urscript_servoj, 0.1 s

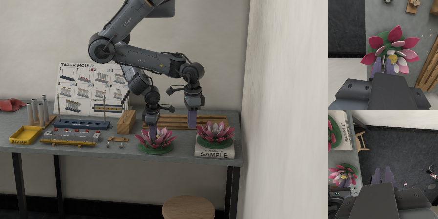R joints -49 -4 -6 129 35 -78 -34, 142 -250 242, 0 0 -100, 0 -100 0, 15. L joints -35 -6 -52 74 61 -42 161, 18 17 84, 6 19 -98, 30 93 20, 15. Torso joints 748. Base. Camera -158 -1797 898, 11 93 -36, 99 -12 1
servoj([-0.8566, -0.0691, -0.0975, 2.2513, 0.6134, -1.3620, -0.5910]) # right
rq_move(214) # right
servoj([-0.6080, -0.1114, -0.9063, 1.2894, 1.0587, -0.7362, 2.8074]) # left
rq_move(215) # left
set_torso([0.748])
set_base([0.000, 0.000, 0.0000])

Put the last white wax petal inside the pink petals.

servoj([-0.8569, -0.0688, -0.0988, 2.2511, 0.6138, -1.3613, -0.5904]) # right
servoj([-0.6429, -0.0980, -0.9355, 1.3939, 1.1425, -0.7591, 2.7186]) # left
